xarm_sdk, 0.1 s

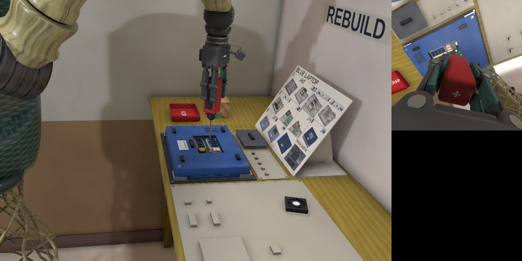R 624 -292 230, -1 -1 -100, -97 -25 1, 41. Camera -239 -1053 607, 66 63 -40, 71 -71 5
arm.set_servo_cartesian([623.7, -291.9, 229.7, 179.6, -0.2, -75.6])
arm.set_gripper_position(315)

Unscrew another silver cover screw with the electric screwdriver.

arm.set_servo_cartesian([625.5, -293.0, 224.0, 179.6, -0.2, -75.6])
arm.set_gripper_position(240)
